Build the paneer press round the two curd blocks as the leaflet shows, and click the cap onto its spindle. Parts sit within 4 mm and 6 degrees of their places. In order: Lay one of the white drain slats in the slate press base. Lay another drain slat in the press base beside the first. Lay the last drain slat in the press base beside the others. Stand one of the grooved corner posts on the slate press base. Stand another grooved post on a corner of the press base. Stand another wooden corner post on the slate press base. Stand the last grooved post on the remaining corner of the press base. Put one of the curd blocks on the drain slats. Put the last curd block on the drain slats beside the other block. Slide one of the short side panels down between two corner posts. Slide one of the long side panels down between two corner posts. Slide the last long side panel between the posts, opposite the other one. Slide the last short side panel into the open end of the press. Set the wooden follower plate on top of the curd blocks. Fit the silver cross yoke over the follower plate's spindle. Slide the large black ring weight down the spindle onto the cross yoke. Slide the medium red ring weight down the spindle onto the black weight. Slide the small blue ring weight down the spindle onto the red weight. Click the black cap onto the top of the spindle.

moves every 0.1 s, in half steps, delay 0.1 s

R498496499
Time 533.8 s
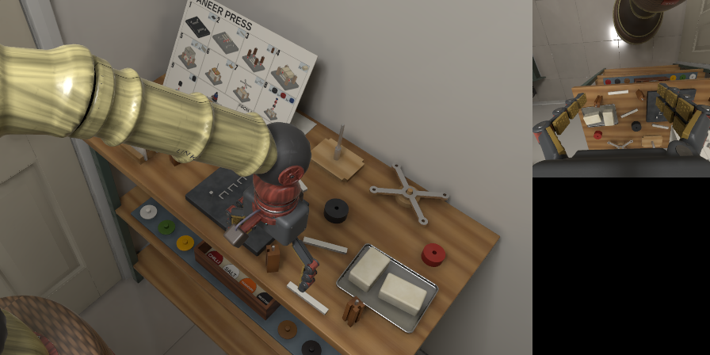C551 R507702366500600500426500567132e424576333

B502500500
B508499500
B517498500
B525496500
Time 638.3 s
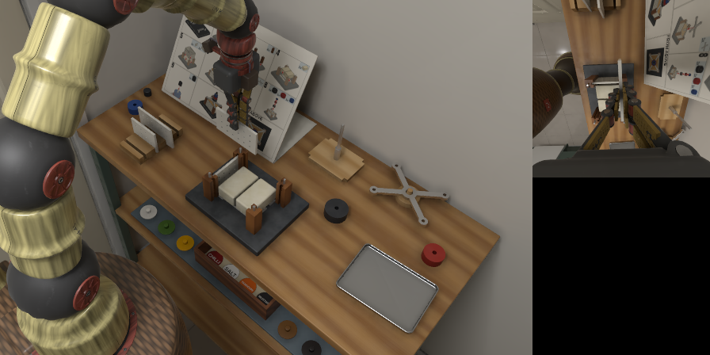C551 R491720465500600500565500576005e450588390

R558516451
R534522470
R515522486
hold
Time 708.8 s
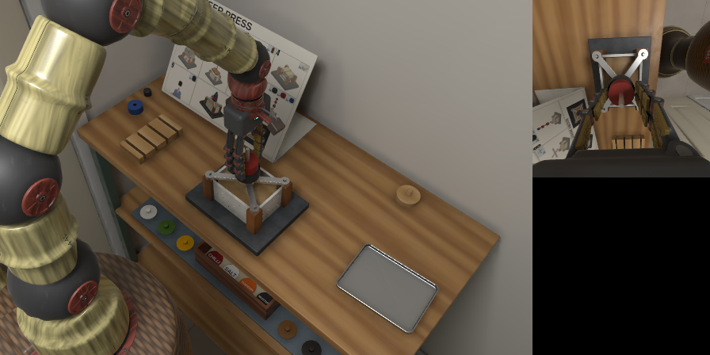C551 R495729446500600499435500424060e451587383

hold
hold
R500480497
R498464499
R490460507
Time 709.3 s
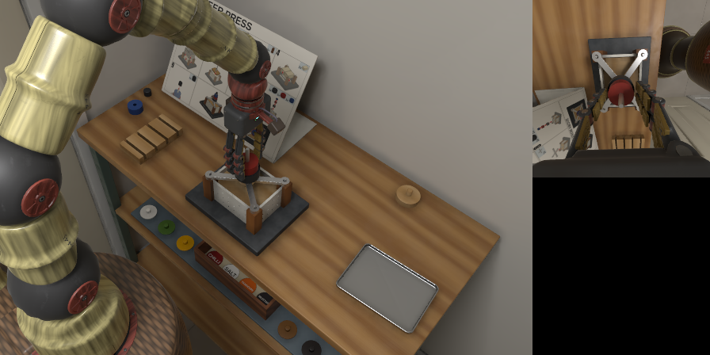C551 R495728445500600499435500424060e451587382

R479474519500500500503
R460490538
R443504555
R429512567
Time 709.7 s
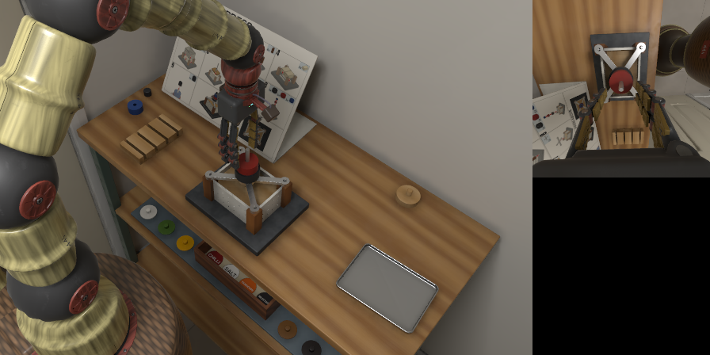C551 R491723450500600499435500424060e448585382

R424518570
R422520572
R422520572
R422520572
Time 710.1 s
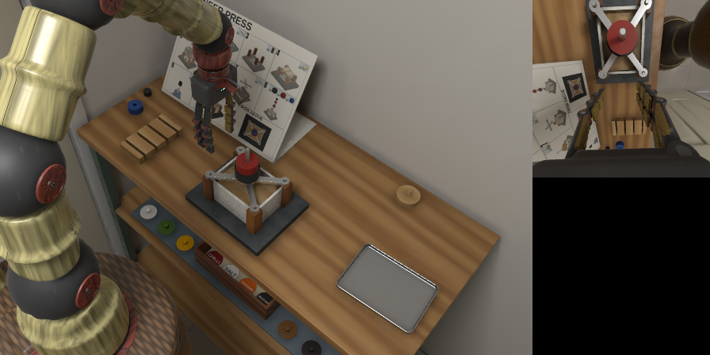C551 R475727465501600499435499424063e444589391

R422522572
R422524572
R424526573
R424526573
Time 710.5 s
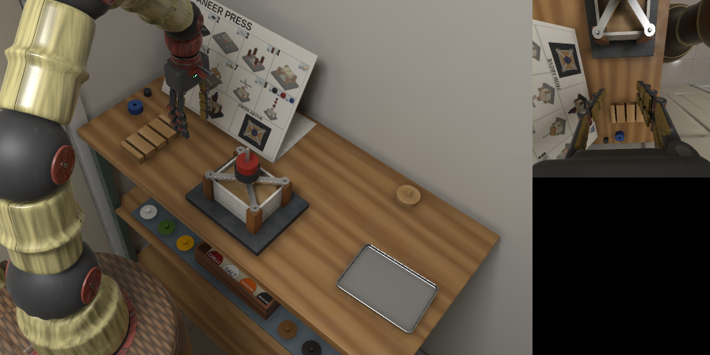C551 R460732480501600499435500424063e439594403

R422526572
R424526570
R424528570
R424528573
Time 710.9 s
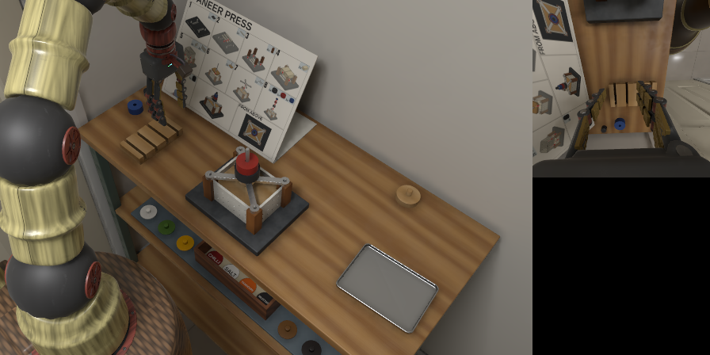C551 R444738496501600499435499424063e433602415

R424528573
R425530572
R426532570
R431532564
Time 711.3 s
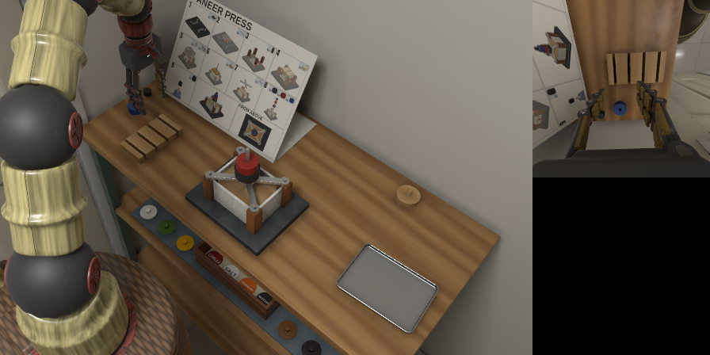C551 R428745511501600499435500424063e426612426

R439532557
R458526541
R472522524
R490510510
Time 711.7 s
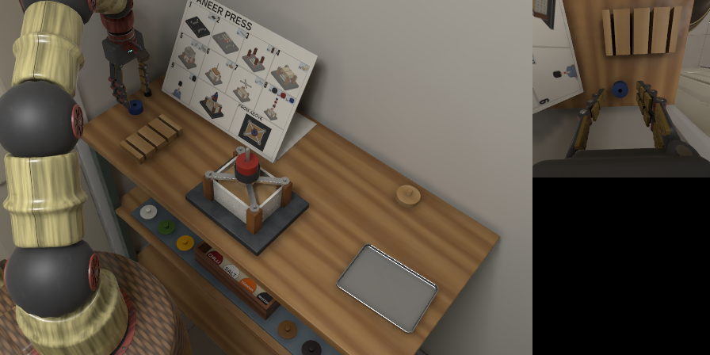C551 R416752523501600498435499424063e420623435

R497500500
hold
hold
R501514498
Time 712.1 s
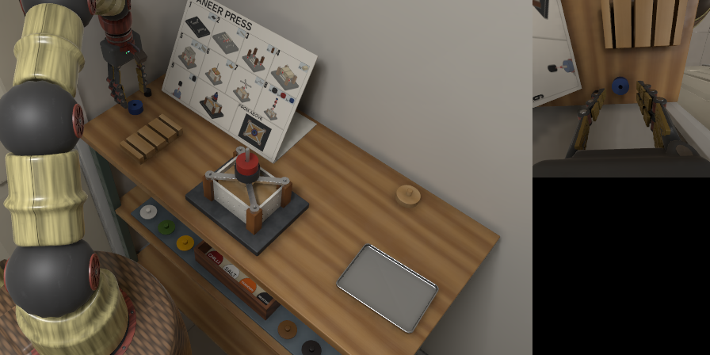C551 R414754525500600499435500424063e419625437

R503532500
R504544498
R503538500502500501471
R501528496
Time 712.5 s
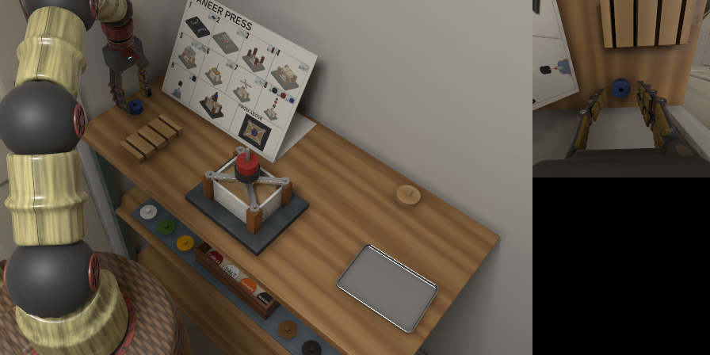C551 R415760525500600499435500424063e419629439

R501514496
R501504496501500498500
hold
hold
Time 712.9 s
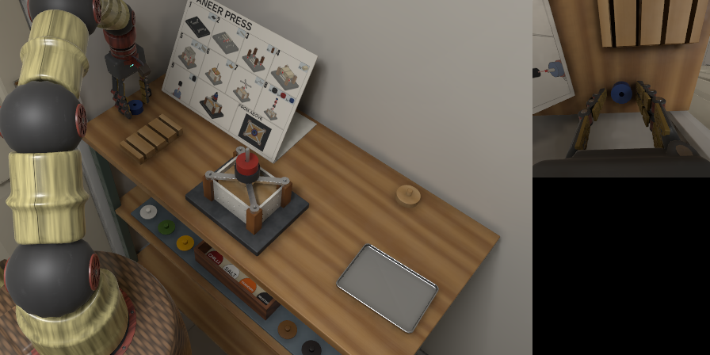C551 R415764525500600500435500424058e419631440

hold
hold
hold
R502480494
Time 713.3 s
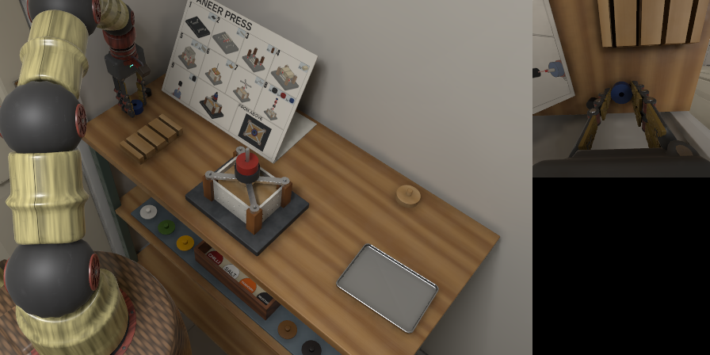C551 R415764525501600500435500424040e419631440

R508462489500500500491
R523440475
R540430455
R557428440
